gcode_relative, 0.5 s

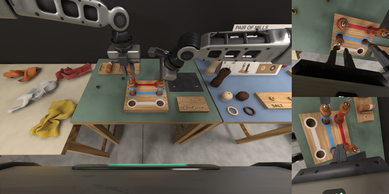R 465 -54 155, 33 33 -88, 94 -2 34, 0. L 452 75 187, 0 -3 -100, -3 -100 3, 22. Base. Head 0 55. Camera 112 0 489, 57 0 -82, 0 -100 0

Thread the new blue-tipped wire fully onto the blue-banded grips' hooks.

T2 G91 G1 X-0.2 Y0.3 Z-19.4
